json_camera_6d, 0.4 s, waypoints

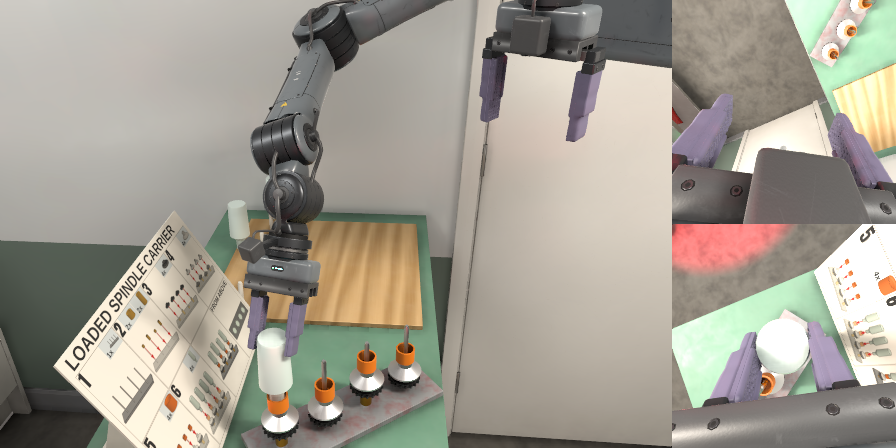R -89 169 792, -14 99 -1, -95 -13 27, 44. L 224 -121 638, 2 88 47, -73 -32 61, 94. Base. Camera 738, -1 -88 -47
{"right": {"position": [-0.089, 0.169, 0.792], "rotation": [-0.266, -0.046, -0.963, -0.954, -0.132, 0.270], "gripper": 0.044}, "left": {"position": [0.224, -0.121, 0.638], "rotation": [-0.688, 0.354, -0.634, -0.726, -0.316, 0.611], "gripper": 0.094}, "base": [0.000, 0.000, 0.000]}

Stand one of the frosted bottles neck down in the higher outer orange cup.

{"right": {"position": [-0.089, 0.172, 0.793], "rotation": [-0.266, -0.046, -0.963, -0.954, -0.132, 0.270], "gripper": 0.033}, "left": {"position": [0.223, -0.121, 0.638], "rotation": [-0.688, 0.354, -0.634, -0.726, -0.316, 0.611], "gripper": 0.094}, "base": [0.000, 0.000, 0.000]}
